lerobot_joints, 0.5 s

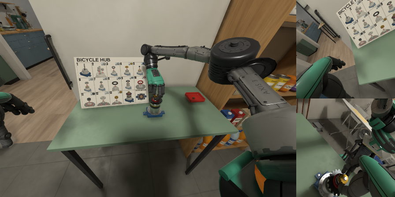R joints 118 32 -122 60 131 -115 -155, 511 -270 141, 0 1 -100, -100 3 0, 27, tips 15 25 125, 24 67 125, 6 68 126, -10 40 66, -21 40 59. L joints 60 59 -30 132 59 -101 51, 451 212 194, 0 1 -100, -100 0 0, 96, tips 15 12 123, 21 -106 124, 4 -106 125, -13 -107 122, -28 -104 102. Torso joints 231. Base. Camera 145 -37 445, 71 -36 -61, -41 -91 6
{"right_j1.pos": 118.1, "right_j2.pos": 31.8, "right_j3.pos": -121.7, "right_j4.pos": 59.9, "right_j5.pos": 130.8, "right_j6.pos": -115.2, "right_j7.pos": -154.7, "right_grip.pos": 28, "right_thumb_x.pos": 14.9, "right_thumb_y.pos": 25.3, "right_thumb_z.pos": 124.5, "right_index_x.pos": 23.8, "right_index_y.pos": 67.3, "right_index_z.pos": 125.3, "right_middle_x.pos": 6.1, "right_middle_y.pos": 67.7, "right_middle_z.pos": 125.7, "right_ring_x.pos": -10.2, "right_ring_y.pos": 39.9, "right_ring_z.pos": 65.7, "right_little_x.pos": -21.2, "right_little_y.pos": 39.6, "right_little_z.pos": 59.3, "left_j1.pos": 60.0, "left_j2.pos": 58.6, "left_j3.pos": -30.2, "left_j4.pos": 131.6, "left_j5.pos": 59.0, "left_j6.pos": -101.2, "left_j7.pos": 50.8, "left_grip.pos": 100, "left_thumb_x.pos": 15.1, "left_thumb_y.pos": 12.0, "left_thumb_z.pos": 123.1, "left_index_x.pos": 21.1, "left_index_y.pos": -105.7, "left_index_z.pos": 124.2, "left_middle_x.pos": 4.0, "left_middle_y.pos": -106.2, "left_middle_z.pos": 125.3, "left_ring_x.pos": -12.5, "left_ring_y.pos": -106.9, "left_ring_z.pos": 121.5, "left_little_x.pos": -28.1, "left_little_y.pos": -104.4, "left_little_z.pos": 102.2, "t1.pos": 230.6, "forward.pos": 0.0, "left.pos": 0.0, "turn_left.pos": 0.0}

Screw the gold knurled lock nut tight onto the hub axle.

{"right_j1.pos": 119.7, "right_j2.pos": 29.7, "right_j3.pos": -124.9, "right_j4.pos": 60.7, "right_j5.pos": 129.0, "right_j6.pos": -115.7, "right_j7.pos": -162.3, "right_grip.pos": 26, "right_thumb_x.pos": 14.9, "right_thumb_y.pos": 27.8, "right_thumb_z.pos": 124.5, "right_index_x.pos": 23.8, "right_index_y.pos": 65.3, "right_index_z.pos": 125.2, "right_middle_x.pos": 6.1, "right_middle_y.pos": 65.1, "right_middle_z.pos": 125.7, "right_ring_x.pos": -10.3, "right_ring_y.pos": 39.9, "right_ring_z.pos": 65.5, "right_little_x.pos": -20.8, "right_little_y.pos": 39.6, "right_little_z.pos": 59.3, "left_j1.pos": 59.8, "left_j2.pos": 58.8, "left_j3.pos": -30.1, "left_j4.pos": 131.6, "left_j5.pos": 59.1, "left_j6.pos": -101.0, "left_j7.pos": 50.7, "left_grip.pos": 100, "left_thumb_x.pos": 15.0, "left_thumb_y.pos": 12.0, "left_thumb_z.pos": 123.1, "left_index_x.pos": 21.1, "left_index_y.pos": -105.7, "left_index_z.pos": 124.2, "left_middle_x.pos": 4.0, "left_middle_y.pos": -106.2, "left_middle_z.pos": 125.3, "left_ring_x.pos": -12.6, "left_ring_y.pos": -106.9, "left_ring_z.pos": 121.5, "left_little_x.pos": -28.1, "left_little_y.pos": -104.4, "left_little_z.pos": 102.2, "t1.pos": 231.3, "forward.pos": 0.0, "left.pos": 0.0, "turn_left.pos": 0.0}
